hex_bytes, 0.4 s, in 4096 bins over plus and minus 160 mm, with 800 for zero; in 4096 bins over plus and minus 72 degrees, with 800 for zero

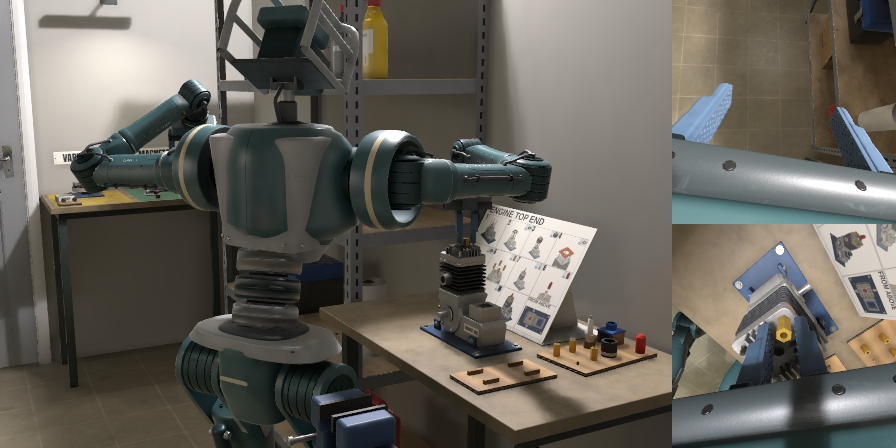R 313 379 1822, 0 100 0, 100 0 3, 21. L -377 190 2025, -17 74 65, 97 0 25, 95. Base. Camera 612, 0 18 98, 100 1 0

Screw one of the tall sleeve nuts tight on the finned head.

8027FA800802807277CE4800800800800800800230800800800
